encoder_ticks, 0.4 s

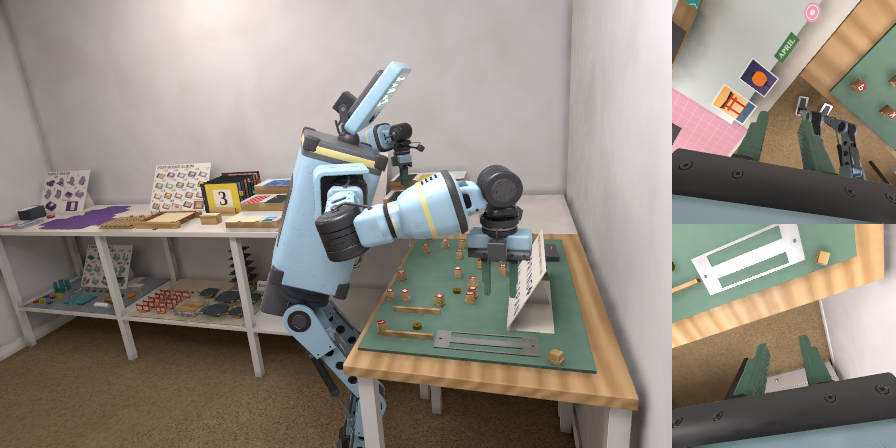R joints 107 103 -71 92 -88 104 -70, 293 -664 213, 0 1 -100, 86 -50 0, 36. L joints 116 83 -76 130 -78 103 -131, 340 376 212, 0 0 -100, 2 -100 0, 36. Torso joints 445. Base. Camera -52 -1472 633, 5 96 -29, 99 -8 -11
3270,3221,1237,3100,1048,3232,1253,36,3365,2994,1186,3525,1163,3221,559,36,445,0,0,2048

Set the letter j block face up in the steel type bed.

3270,3222,1237,3100,1049,3231,1252,36,3366,2994,1186,3527,1163,3222,560,36,445,-17,-25,1920
